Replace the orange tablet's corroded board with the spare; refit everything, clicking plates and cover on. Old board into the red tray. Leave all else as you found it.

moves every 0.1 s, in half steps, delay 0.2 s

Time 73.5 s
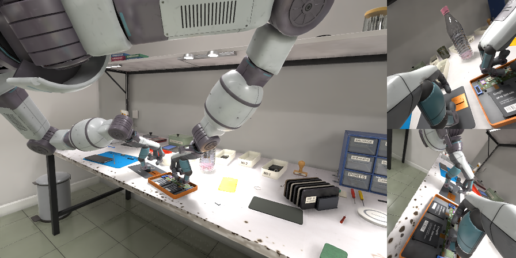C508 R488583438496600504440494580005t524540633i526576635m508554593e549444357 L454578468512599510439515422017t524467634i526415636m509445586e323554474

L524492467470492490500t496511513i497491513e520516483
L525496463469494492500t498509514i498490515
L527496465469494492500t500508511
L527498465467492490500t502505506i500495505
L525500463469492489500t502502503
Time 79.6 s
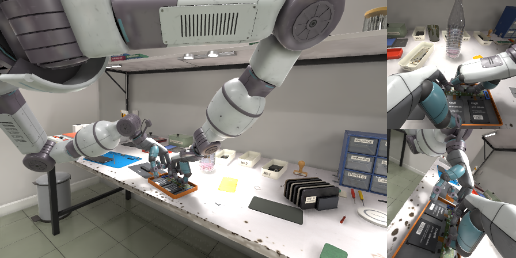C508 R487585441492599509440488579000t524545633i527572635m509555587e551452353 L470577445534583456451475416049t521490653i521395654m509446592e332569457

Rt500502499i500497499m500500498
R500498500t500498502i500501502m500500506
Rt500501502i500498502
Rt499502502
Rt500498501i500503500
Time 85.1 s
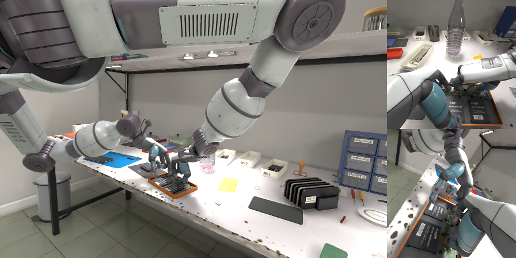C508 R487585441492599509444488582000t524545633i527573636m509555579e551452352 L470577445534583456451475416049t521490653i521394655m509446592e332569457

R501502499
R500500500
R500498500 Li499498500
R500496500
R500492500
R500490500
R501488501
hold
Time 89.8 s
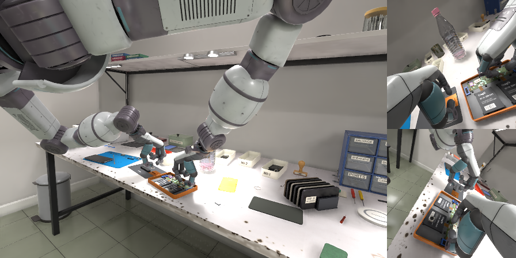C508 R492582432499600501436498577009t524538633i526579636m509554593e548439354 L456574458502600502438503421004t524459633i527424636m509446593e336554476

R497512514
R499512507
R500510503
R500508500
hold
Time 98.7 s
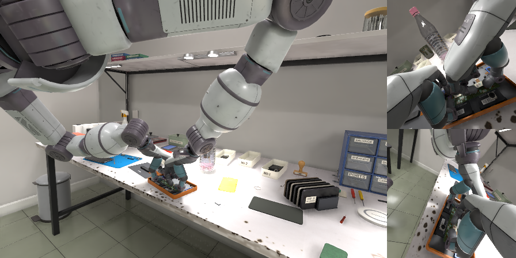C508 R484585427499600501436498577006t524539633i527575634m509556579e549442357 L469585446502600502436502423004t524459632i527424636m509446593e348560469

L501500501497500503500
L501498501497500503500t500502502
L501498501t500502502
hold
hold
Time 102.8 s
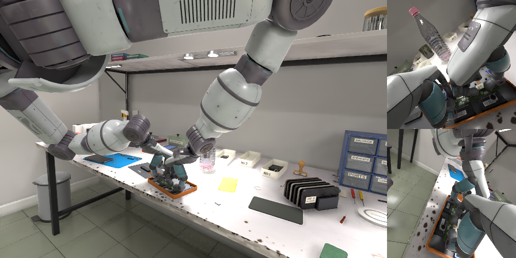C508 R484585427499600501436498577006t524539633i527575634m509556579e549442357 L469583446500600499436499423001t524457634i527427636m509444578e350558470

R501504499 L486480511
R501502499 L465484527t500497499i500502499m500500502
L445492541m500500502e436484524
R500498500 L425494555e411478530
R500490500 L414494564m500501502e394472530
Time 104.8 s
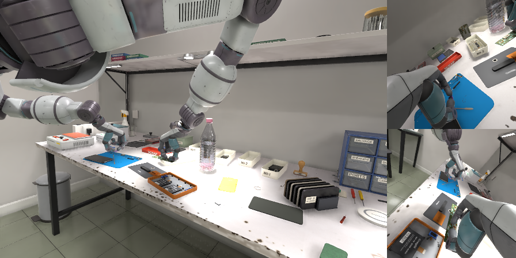C508 R472568463499600501428499569005t523540633i527576636m509556579e537426388 L393572502501600501437502422001t524458634i527427635m509445583e262515474

R473500583501492501500 L469498523501498499500
R475500576501492501500e483528548 L487498510
R479500569501494499500e499538527 L496500504i500502499
R482502564501496499500e506552520
R482498566503496500500e508560517
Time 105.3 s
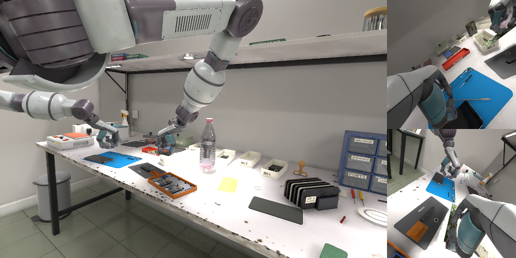C508 R465568484498600500423499564005t523540633i527576636m509556579e530430405 L383571509502600502438503422001t524458634i527428635m509445583e253504470

R482500561501496501500e508558514
R487500544501496501500e504546513
R492500525e503526506
Re503512500
hold
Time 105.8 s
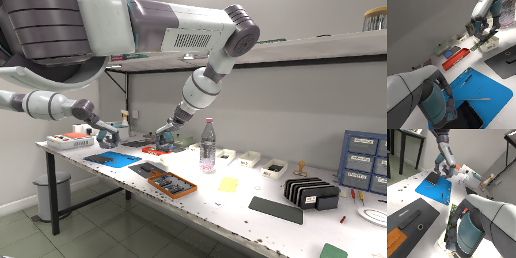C508 R461568499498600500421499561005t523540633i527576636m509556579e531443410 L383570509502600502438503422001t524458634i527428635m509445583e253504469

R500498500
Rt501505499i501494497
hold
hold
B505504501
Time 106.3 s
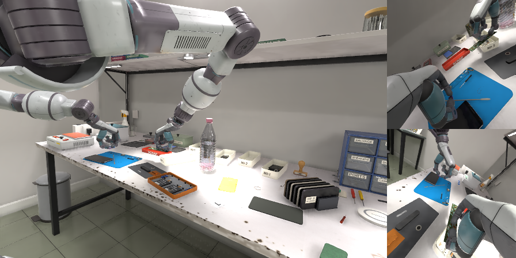C508 R461568499498600501421498561005t524540633i527575636m509556579e531445410 L383570509502600502438503422001t524458634i527428635m509445583e253504469

B516511502
B528519504
B537526506
B544531507
B546533507
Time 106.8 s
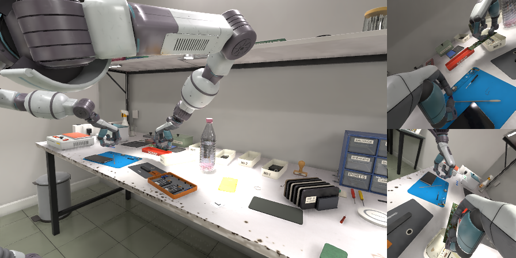C508 R458568508498600502420498560005t524540634i527575635m509556579e530445418 L381570518502600503438503421001t524458634i527428635m509445583e251504476

B544531507
B539527507
B531521505
B519514503
B507506501
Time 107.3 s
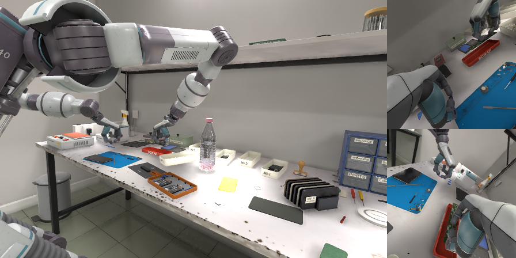C508 R450569539498600501419498558005t524540634i527575635m509556579e524445449 L372571546502600502440502420001t524458634i527428635m509445583e243504500

hold
hold
hold
hold
hold
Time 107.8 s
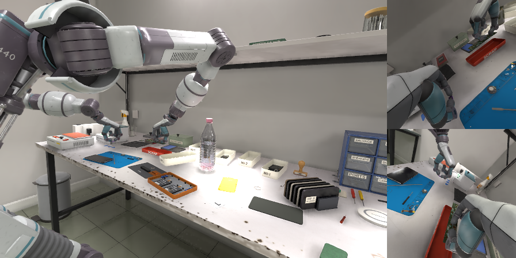C508 R449568541498600501419498558005t524540634i527575635m509556579e522445456 L371570549502600502441503420001t524458634i527428635m509445583e241504505

hold
hold
hold
hold
hold
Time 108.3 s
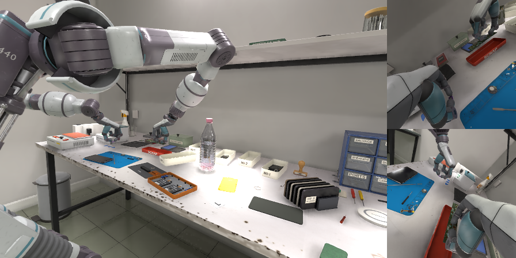C508 R448568542498600501419498558005t524540634i527575635m509556579e522445456 L371570549502600502441503420001t524458634i527428635m509445583e241504505

hold
hold
Lt502497499
hold
hold
R500508500
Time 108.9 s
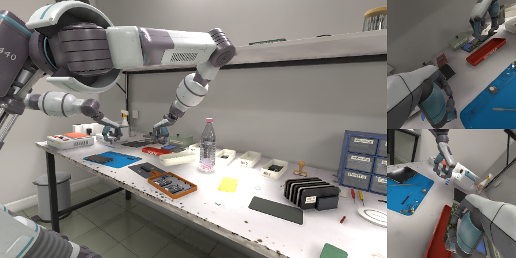C508 R448568542498600501419498558005t524540634i527575635m509556579e522445456 L371570549502600502441503420001t524458634i527428635m509445583e241504505

R500516500
R500524500
R501526501500502500500e501524504
R503526500
R503526500
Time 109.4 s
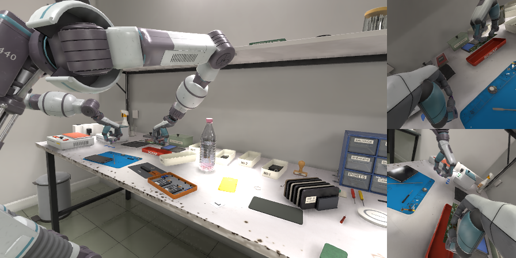C508 R448571542498600501419498558005t524540634i527575635m509556579e522447457 L371570549502600502441503420001t525458634i527428635m509445583e241504505

R503526500
R500526500t501506497e501526504
R500526500500502500500e503522500
R501528499e503522500
R503522503e500520503
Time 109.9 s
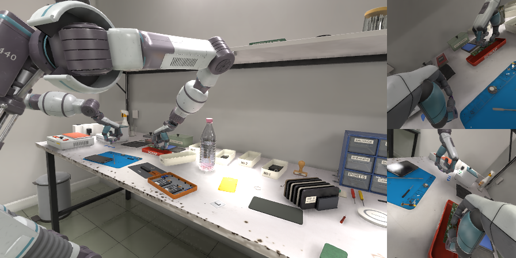C508 R449578543498600501419498559005t524540634i527575635m509556579e522453458 L371570549502600502441503420001t525458634i527428635m509445583e241504505

R499532496e500528506
R500516503e500518503
R500514500
R500508500
R499512499
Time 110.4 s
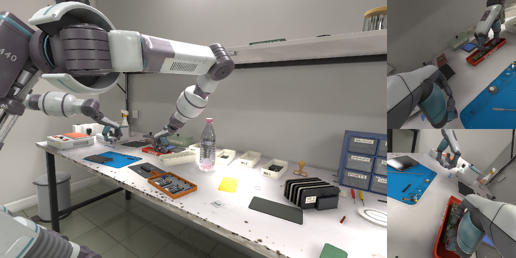C508 R449585542498600500420498559005t524540634i527575635m509556579e523459458 L371571549502600502441502420001t525458634i527428635m509445583e241505505

hold
Lt499497498
hold
hold
R500502500
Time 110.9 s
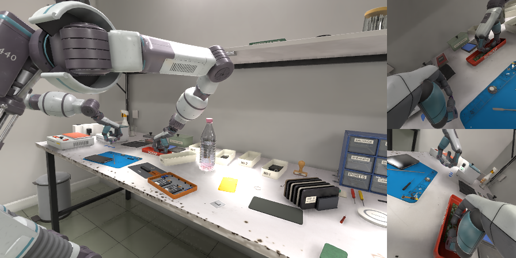C508 R449586542498600501420498559005t524540633i527575635m509556579e522460458 L371570549502600502441503420001t525458634i527428635m509445583e241504505

R500504500
R500506500
R500508500
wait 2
R501506499t501503499i500497499
R501504499t500500501i500500501
R500502500t500499500i500501500
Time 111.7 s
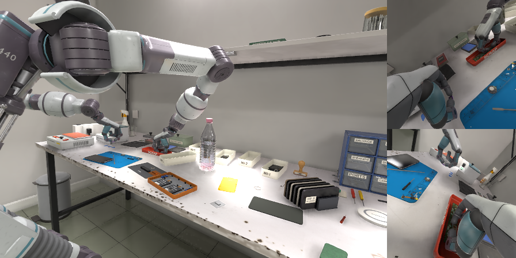C508 R449586542498600501420498559006t524539633i527575635m509556579e522460459 L371570549502600502441503420001t524458634i527428635m509445583e241504505

hold
R500502500t500498500i500502500
R501498499t500498500i500502500
R500490500t500497500i500503500
R500482500t500499500m500500501
R500474500i499501500m500499506
R500468500m500498509e506480489
R500454500m500498509 L493500501
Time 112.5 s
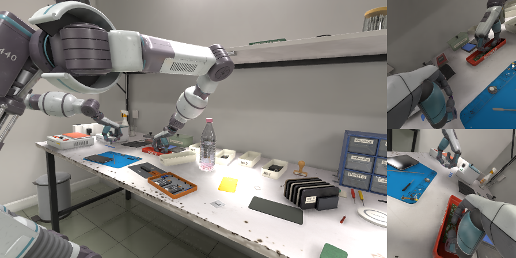C508 R449585542498600501420498559010t524537633i527578635m509556579e522458458 L371570549502600502441503420001t524458634i527428635m509445583e241504505

R501442499m500500507 L486500500
R501426487m500500505 L480498500
R503418472500504500500m500500504 L477498500
R510438439500510500500e510414453 L473498501
R517472407499514499500 L475500500
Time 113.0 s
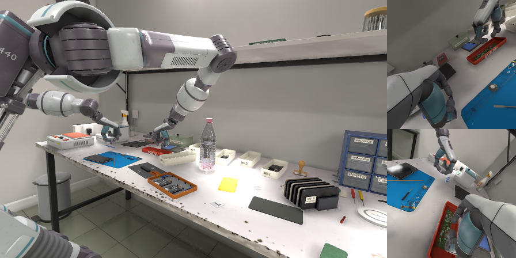C508 R449572541498600501420498560009t524537633i526578635m509554590e524449455 L368570549502600502441503420001t524458634i527428635m509445583e240502504

R520494390497514500500 L476498501
R520496390497514500500 L476498501
R518498388497516500500 L475498503
R521496388499516499500e473418476 L475498503500498500500
R521498388499516499500e487440465 L475500503
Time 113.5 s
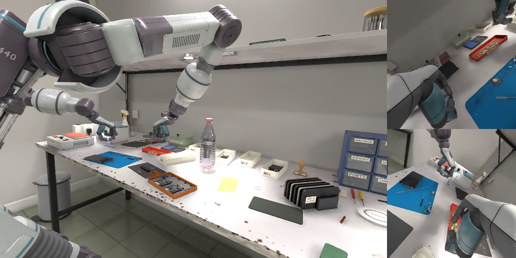C508 R453563519498600501427498568009t524537633i526578635m509554593e523426444 L362570550502600502441503420001t524458634i527428635m509445583e235496500

R523498387497516497500e504462448 L476500501
R524500388497516497500e518476436 L480498500
R523498390497516497500e527488422 L483498500
R520498401497514500500
R514500415497512500500
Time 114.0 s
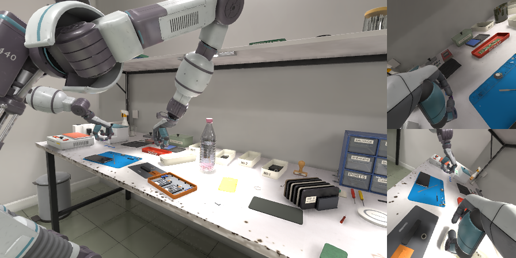C508 R459562490499600501438499579009t524537633i526578635m509554593e523412432 L356570550502600502441503419001t524458634i527428635m509445583e231490497

R511500441499508499500
R507500465497504497500
R503500486
hold
hold
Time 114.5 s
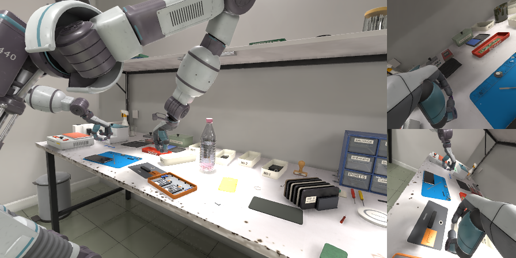C508 R462561470500600501446499584009t524537633i526578635m509554593e528411416 L354569550502600502441503419001t524458634i527428635m509445583e230489496

hold
hold
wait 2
L499498499
hold
hold
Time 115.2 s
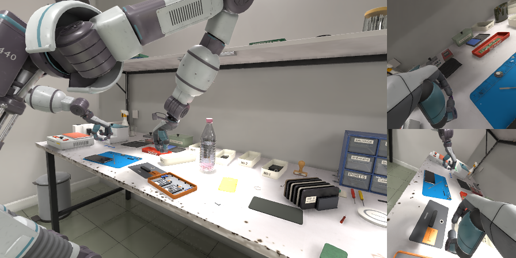C508 R462561470500600500446500584009t524537633i526578635m509554593e527410416 L354570550502600502441503419001t524458634i527428635m509445583e230489496

hold
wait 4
B499498500
B498495500
R501500499 B497491500
B496488499
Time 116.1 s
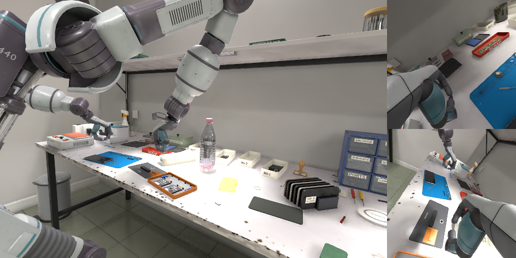C508 R462561470500600500446500584009t524537633i526578635m509554593e527410416 L354569550502600502441503419001t524458634i527428635m509445583e230489496

B496486499
B495484499
B494481499
B493478499
B492476499
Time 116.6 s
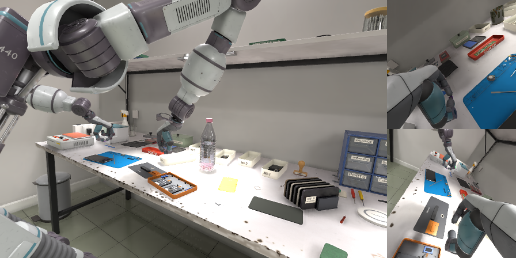C508 R468561464500600500446500584009t524537633i526578635m509554593e532410411 L360569545502600502441503419001t524458634i527428635m509445583e235489492

B491474499
B490472498
B490469498
L500500500 B489467498
B489466498
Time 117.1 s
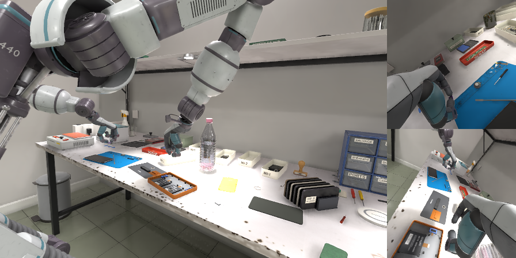C508 R479561454500600500447500585009t524537633i526578635m509554593e542410402 L372569535502600502441503420001t524458634i527428635m509445583e246489483

B488465498
B488463498
B488462498
B487461498
B487460498
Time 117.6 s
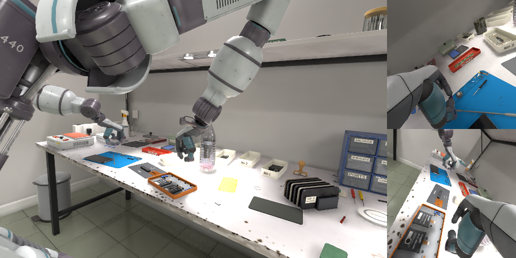C508 R494561440500600500447500585009t524537633i526578635m509554593e556410387 L387569522502600502440503420001t524458634i527428635m509445583e260489471

B486459498
B486458498
B486458498
B487458498
B487459497
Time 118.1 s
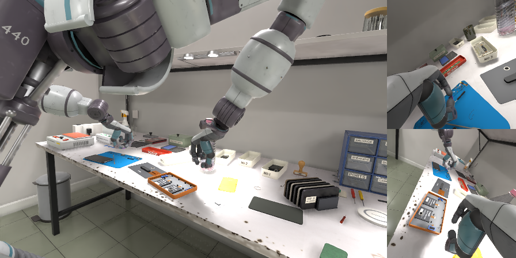C508 R511561424500600500448500585009t524537633i526578635m509554593e573410371 L404569507502600502439503420001t524458634i527428635m509445583e277489457

B486459497
B486460498
B487460498
B487461498
B488462498
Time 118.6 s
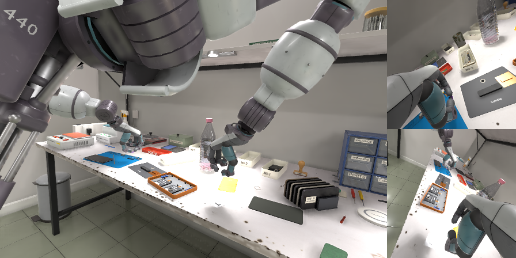C508 R528561408500600500449500586009t524537633i526578635m509554593e589410354 L422569491502600502439503421001t524458634i527428635m509445583e295489443

B488464498
B489465498
B489467498
B489468499
B490470499
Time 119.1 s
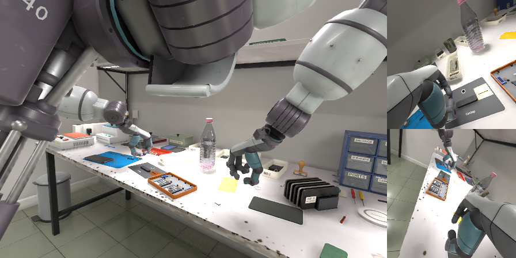C508 R543561393500600500450500586009t524537633i526578635m509554593e604410338 L438569477502600502438503421001t524458634i527428635m509445583e310489430

B491472499
B492475498
B492477498
B493480499
B494482499
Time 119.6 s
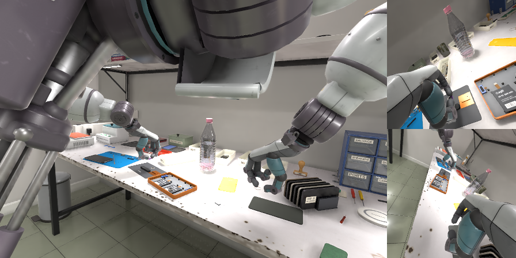C508 R555561382500600500450500587009t524537633i526578635m509554593e616410326 L450569467502600502438503422001t524458634i527428635m509445583e322489419

B495485499
B496487499
B497490500
B498493500
B499496500
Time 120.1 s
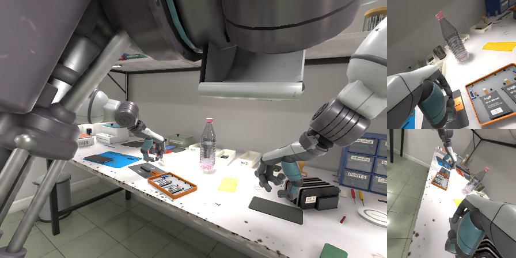C508 R561561375500600500450500587009t524537633i526578635m509554593e623410319 L457569460502600502437503422001t524458634i527428635m509445583e330489413

hold
hold
R507498507
R518494516500498500500
R537490528500494500500
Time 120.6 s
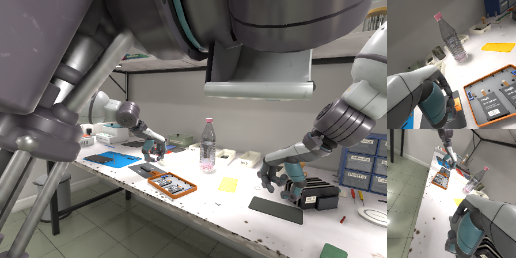C508 R562561374500600500450500587009t524537633i526578635m509554593e624410318 L458569460502600502437503422001t524458634i527428635m509445583e331489411

R554486540500492500500
R569482555500490500500
R579480562500490500500
R585482568501490499500
R586484566503490497500
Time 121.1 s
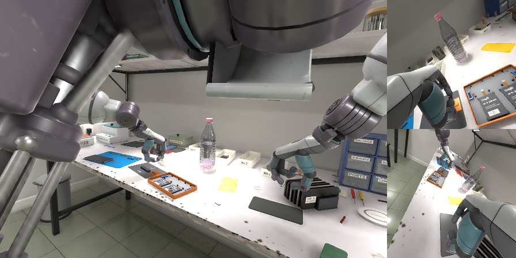C508 R575558384500600500445500583009t524537633i526578635m509554593e627412310 L458569459502600502437503422001t524458634i527428635m509445583e331489411

R586488566504490496500e524550473
R585490565507490496500e524554479
R585494565508492494500e521552490
R585496565510492493500e518550499
R586500564508492492500e517550506
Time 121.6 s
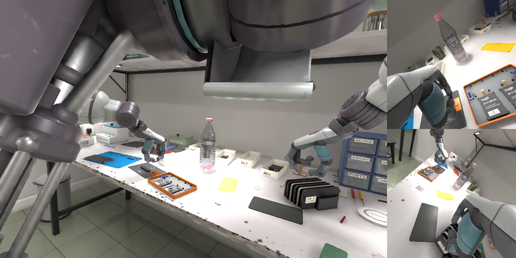C508 R597555402502600503437499578009t524537633i526578635m509554593e633423301 L458569459502600502437503422001t524458634i527428635m509445583e331489411

R586500564510494490500e514548511
R585500565511494492500
R583502564511492492500
R586502564511492492500
R586502564511492492500
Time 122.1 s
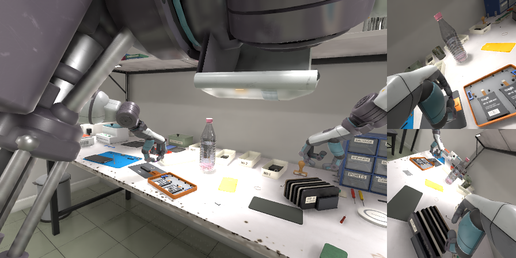C508 R619554419509599512431497573009t524537633i526578635m509554593e637436303 L458569459502600502437503422001t524458634i527428635m509445583e331489411

R583502564511494492500
R582500562510494490500
R575502555510494490500e501540535
R562502548508494492500
R544502533506496494500
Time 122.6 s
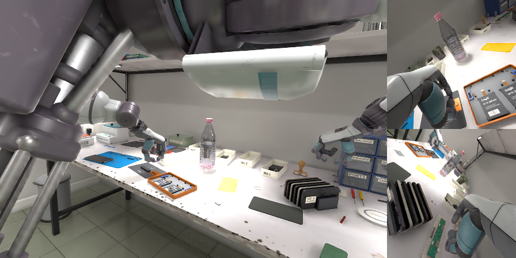C508 R642554436514597521426496567009t524537633i526578635m509554593e638447313 L458569459502600502437503422001t524458634i527428635m509445583e331489411

R527498521504498496500
R511500508
R501500501501500499500
hold
R501500499
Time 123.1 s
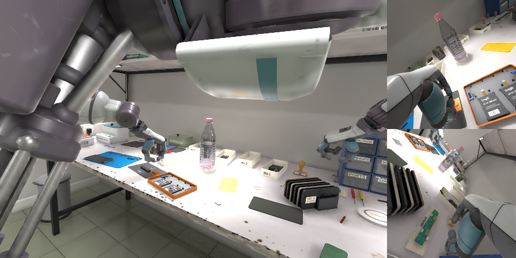C508 R650555443517595525424496565009t524537633i526578635m509554593e638453319 L458569460502600502437503422001t524458634i527428635m509445583e331489411

hold
hold
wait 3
R499508499497500503500
R497518494494502506500
R497534489487504510500
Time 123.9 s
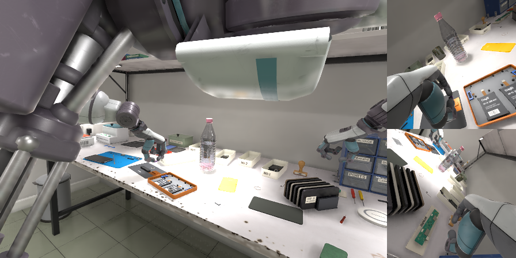C508 R650555443517595526424496565009t524537633i526578635m509554593e638453318 L458569459502600502437503422001t524458634i527428635m509445583e331489411

R497546483482504513500
R494554480479504516500
R493558479479504518500
R496554482482504516500
R497550486484504513500e493532527
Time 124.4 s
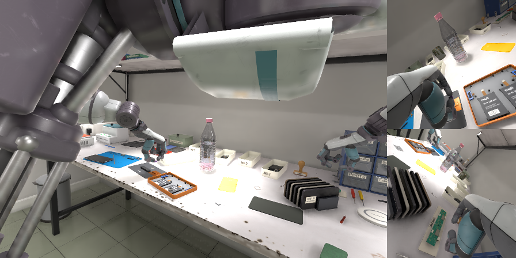C508 R649564439508599513426497567009t524537633i526578635m509554593e637456324 L458569459502600502437503422001t524458634i527428635m509445583e331489411

R499542490490502507500e496530521
R499538493494502503500e497524517
R499530499e499520513
R500524500499500501500
R500514500
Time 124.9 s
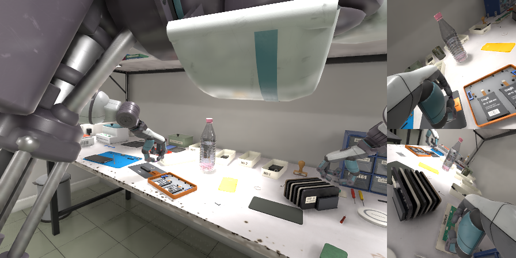C508 R648576435499600502428498570009t524537633i526578635m509554593e635464331 L458569459502600502437503422001t524458634i527428635m509445583e331489411

hold
hold
hold
hold
hold
hold
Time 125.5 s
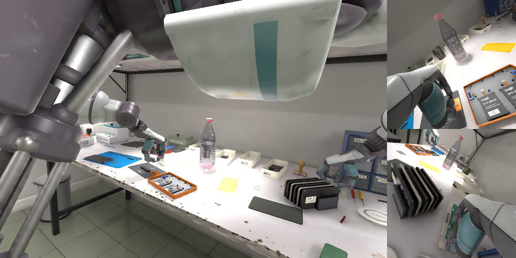C508 R648580435498600501428498570009t524537633i526578635m509554593e635466332 L458569459502600502437503422001t524458634i527428635m509445583e331489411

R499504504
R497508511
R493512518
R492514520
R494514514
R500512506
R500510503
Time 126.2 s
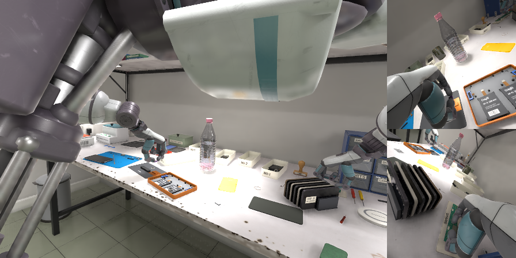C508 R647582438498600501428498570009t524537633i526578635m509554593e634468336 L458569459502600502437503422001t524458634i527428635m509445583e331489411

R500508500
R500506500
Rt501501500i500501501
hold
hold
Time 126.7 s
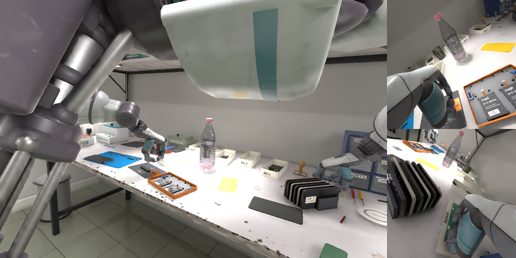C508 R646584439498600501428498570008t524537633i526578635m509554593e633470337 L458569459502600502437503422001t524458634i527428635m509445583e331489411

Rt500503500i500497501
R500502500t500504500i500496500
Rt500504500
Rt500499500
Rt500501499m500500499
Rt500502499i500497499m500500496
hold
Rt500503499m500500496
Rm500500496
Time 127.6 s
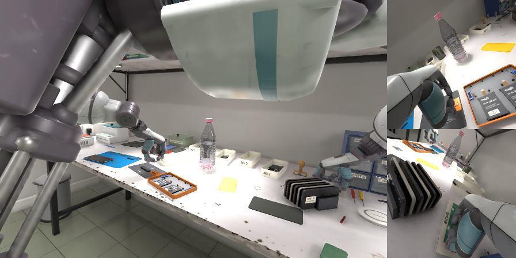C508 R646584439498600501428498570005t524539633i527575635m509554590e633470337 L458569459502600502437503422001t524458634i527428635m509445583e331489411

Rm500500496
R500500500m500500496
R500498500
R501496499m500501497
R501492499
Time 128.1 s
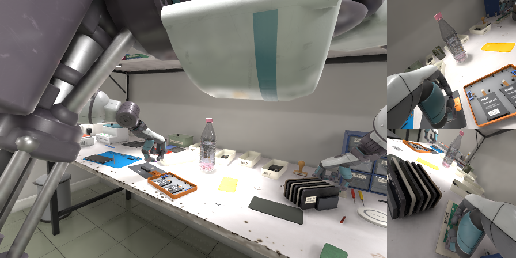C508 R646584439498600501428498570005t524539633i527575635m509554584e633470337 L458569459502600502437503422001t524458634i527428635m509445583e331489411

R500490500
R499492501
R500496500
R500498500
hold
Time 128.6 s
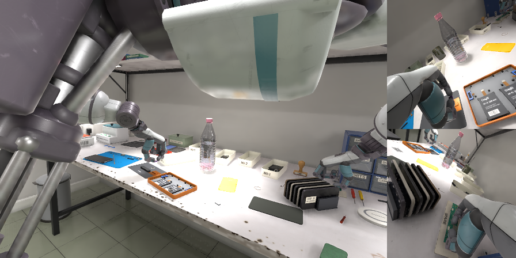C508 R646582439498600501428498570005t524539633i527575635m509555582e633469337 L458569459502600502437503422001t524458634i527428635m509445583e331489411

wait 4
R500490500
R500476500
R500456500
R500440500
R500432500e506462480
